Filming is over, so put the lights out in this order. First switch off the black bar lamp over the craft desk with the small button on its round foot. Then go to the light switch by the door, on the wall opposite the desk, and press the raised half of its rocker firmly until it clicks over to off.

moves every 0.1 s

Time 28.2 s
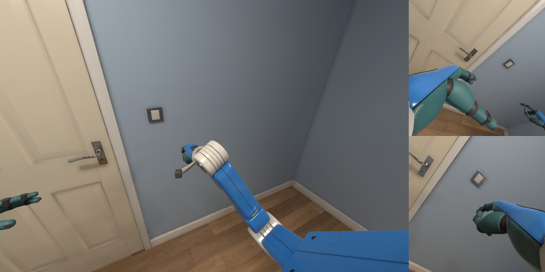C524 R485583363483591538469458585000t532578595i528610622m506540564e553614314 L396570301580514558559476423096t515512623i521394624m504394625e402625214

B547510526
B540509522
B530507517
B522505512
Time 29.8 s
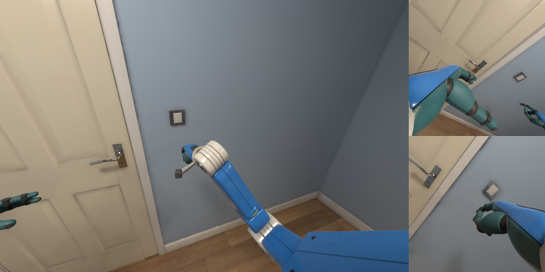C524 R485583364483591538469458585000t532578595i528610622m506540564e552614315 L396570301580514558559476423096t515512623i521394624m504394625e402625214

R499492512507499501500
R498489518511499501500
R497486523514499502500
R496485527516498503500
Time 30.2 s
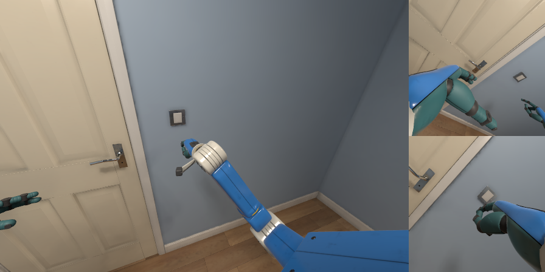C524 R484578372480584551469445578000t532578595i528610622m506540564e555614315 L396570301580514558559476423096t515512623i521394624m504394625e402625214

R496485529517498503500
R497485528517498502500
R497484529517498502500
R496484530517498503500
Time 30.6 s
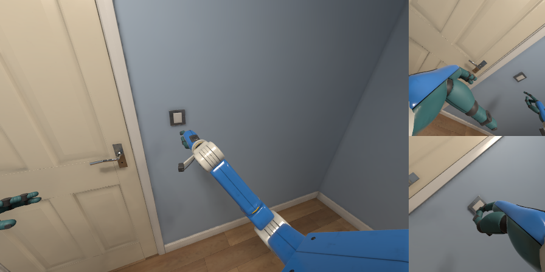C524 R481572385476568569469427561000t532578595i528610622m506540564e558613315 L396570301580514558559476423096t515512623i521394624m504394625e402625214

R495484531517498503500
R494484534517498503500
R494485536517498503500
R492489536513499502500
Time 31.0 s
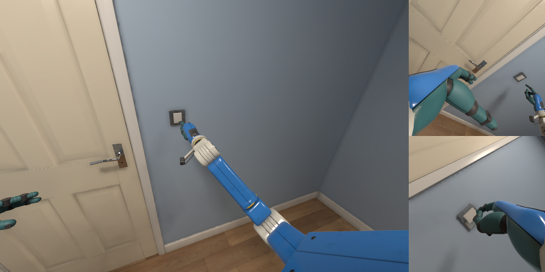C524 R478565401472549583471413541000t532578595i528610622m506540564e557612316 L396570301580514558559476423096t515512623i521394624m504394625e402625214

R491492534509499501500e487490510
R491495529e488488510
R493497524e488490509
R494498519500500501500e488491507
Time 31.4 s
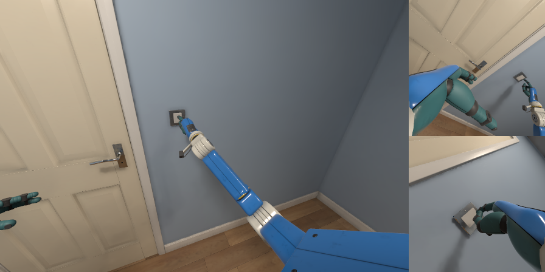C524 R474563414470542586471410534000t532578595i528610622m506540564e551608320 L396570301580514558559476423096t515512623i521394624m504394625e402625214

R496499515e491493506
R497498511e492494505
R498498509e493495504
R499498507e495495503
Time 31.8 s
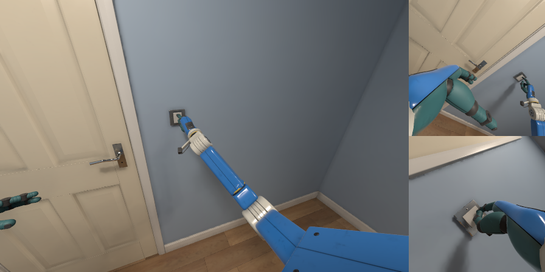C524 R472563420470542586472410534000t532578595i528610622m506540564e548605322 L396570301580514558559476423096t515512623i521394624m504394625e402625214

R499499504
R500499503i501501499
R500500502
R503500495i501503499
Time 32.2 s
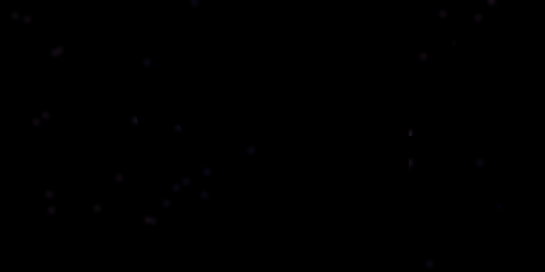C524 R472562421470541586472410533000t532578595i529608622m506540564e547605323 L396570301580514558559476423096t515512623i521394624m504394625e402625215

R505501486
R508501478i500501500
R510503473i500499500
R513505467
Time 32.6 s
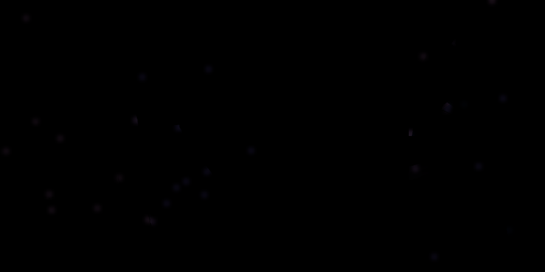C524 R475564413470541586472410534000t532578595i529610621m506540564e552609319 L396570301580514558559476423096t515512623i521394624m504394625e402625214

R514508461
R515509460
R514508461e518517480
R512506467
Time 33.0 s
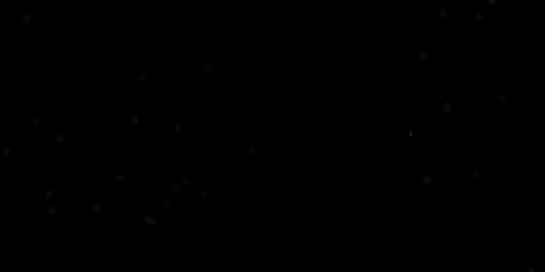C524 R481568397470542586472410534000t532578595i529610621m506540564e559618310 L396570301580514558559476423096t515512623i521394624m504394625e402625214

R510505472
R507504479
R505503486
R503501492
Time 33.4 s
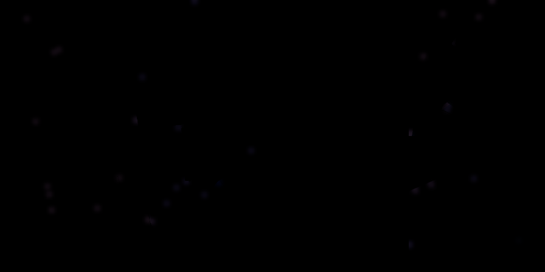C524 R484570387470542586472410534000t532578595i529610621m506540564e563622305 L396570301580514558559476423096t515512623i521394624m504394625e402625214

hold
hold
hold
Rt500498502i499500500
Rt499484516i497499501m500498512
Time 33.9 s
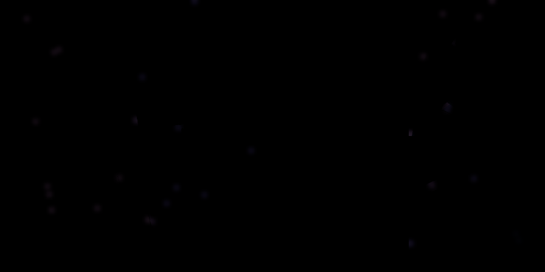C524 R484570387470542586472410534000t532577596i529610621m506540564e564622304 L396570301580514558559476423096t515512623i521394624m504394625e402625214

Rt494457529i495498502m499510540
Rt489432528i494496503m499541557
Rt486428514i495496502m498565546
Rt488448501i497497501m499556521
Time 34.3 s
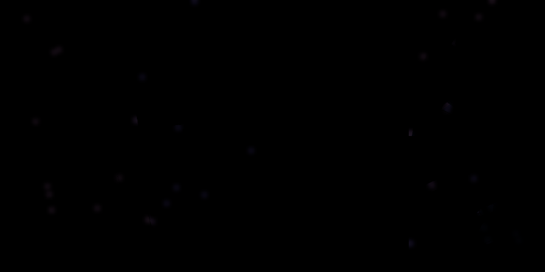C524 R484570387470542586472410534076t521506627i522606624m504587626e564622305 L396570301580514558559476423096t515512623i521394624m504394625e402625214

Rt492472496m500530503
Rm500511499
hold
hold
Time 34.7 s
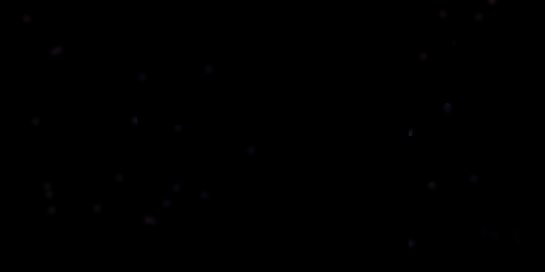C524 R484570387470542586472410534096t515488623i521606624m504606625e564622305 L396570301580514558559476423096t515512623i521394624m504394625e402625214

hold
hold
hold
hold
